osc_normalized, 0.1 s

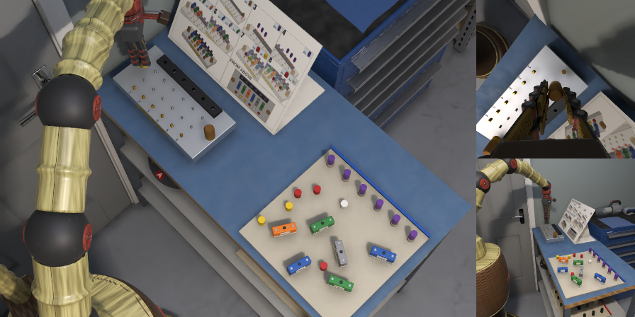R 534 538 124, 0 -1 -100, 62 78 0, 25. Camera 185 -400 1658, 22 33 -92, 80 -60 -3

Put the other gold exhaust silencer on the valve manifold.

[-0.009, 0.043, -0.031, -0.002, 0.009, 0.029, 1.00]
